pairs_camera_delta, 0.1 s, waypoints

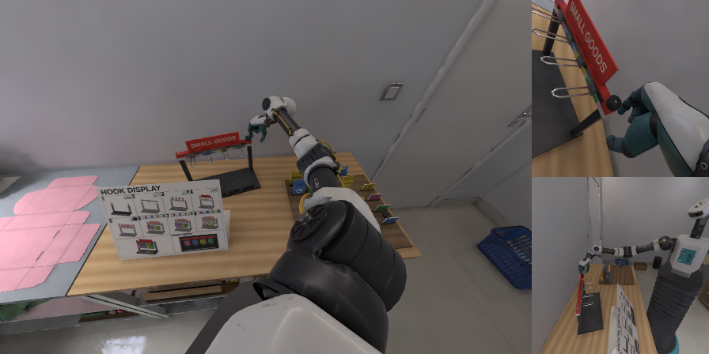R -46 -194 871, -12 61 78, -85 -47 23, 24, tips 15 19 124, 15 73 125, 7 43 74, -10 40 66, -22 39 60. Base. Head -56 46. Camera 732, 0 -69 -72

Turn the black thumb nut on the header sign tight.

position x=+2 y=+7 z=-7 rotation rx=+0.0 ry=+0.0 rz=-0.1 grip=-1 thumb thumb_x=+0 thumb_y=-1 thumb_z=+0 index index_x=+1 index_y=-2 index_z=+0 middle middle_x=+0 middle_y=+0 middle_z=+0 ring ring_x=+0 ring_y=+0 ring_z=-1 little little_x=+0 little_y=+0 little_z=+0 | base forward=+0 left=+0 turn_left=+0.0 | head pan=+0.1 tilt=-0.1
